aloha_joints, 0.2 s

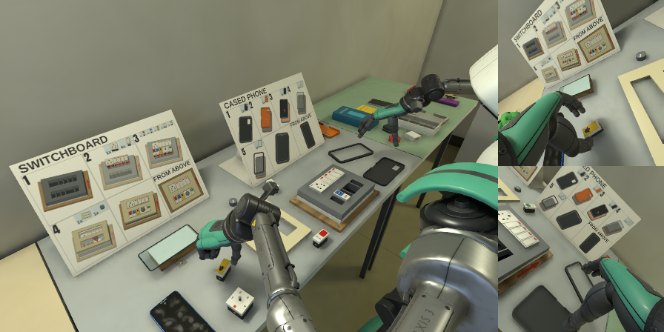R joints 128 84 -115 130 75 -56 31, 469 -247 125, 0 0 -100, 94 34 0, 96, tips 15 -12 123, 21 106 124, 4 106 125, -13 107 122, -28 104 102. L joints 82 106 -82 134 53 -60 67, 415 416 70, -1 -1 -100, -89 -45 1, 48, tips 15 -15 125, 24 -78 125, 6 -79 125, -10 -40 66, -21 -39 60. Torso joints 181. Camera 17 612 633, 67 -47 -58, -59 -81 -2
[1.436, 1.853, -1.432, 2.330, 0.920, -1.046, 1.177, 0.50, 0.015, -0.015, 0.125, 0.024, -0.078, 0.125, 0.006, -0.079, 0.125, -0.010, -0.040, 0.066, -0.021, -0.039, 0.060, 2.230, 1.471, -2.013, 2.266, 1.303, -0.972, 0.534, 1.00, 0.015, -0.012, 0.123, 0.021, 0.106, 0.124, 0.004, 0.106, 0.125, -0.013, 0.107, 0.122, -0.028, 0.104, 0.102, 0.181]

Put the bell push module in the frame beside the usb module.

[1.428, 1.850, -1.441, 2.333, 0.890, -1.055, 1.214, 0.50, 0.015, -0.015, 0.125, 0.023, -0.079, 0.125, 0.006, -0.079, 0.125, -0.010, -0.040, 0.066, -0.021, -0.039, 0.059, 2.231, 1.473, -2.012, 2.268, 1.302, -0.973, 0.534, 1.00, 0.015, -0.012, 0.123, 0.021, 0.106, 0.124, 0.004, 0.106, 0.125, -0.013, 0.107, 0.122, -0.028, 0.104, 0.102, 0.181]
